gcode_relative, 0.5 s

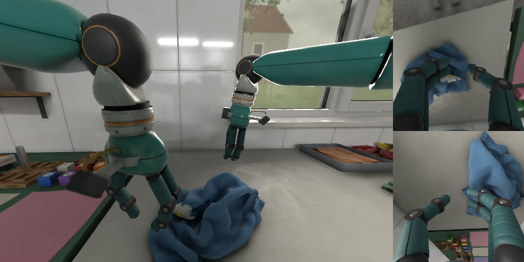R 581 -102 915, 7 15 -99, -99 9 -6, 29, tips 0 -24 145, 12 23 147, -12 23 146. L 379 85 893, 5 -1 -100, 22 98 0, 30, tips 0 24 145, 12 -23 146, -12 -23 147. Base. Head 0 15. Camera 202 0 1083, 97 0 -26, 0 -100 0

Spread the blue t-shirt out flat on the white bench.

T1 G91 G1 X12.3 Y20.8 Z-14.4 A-1.7 B-0.1 C9.2 S29.0
T2 G91 G1 X-2.8 Y-18.3 Z-13.7 A0.1 B1.5 C20.9 S30.3
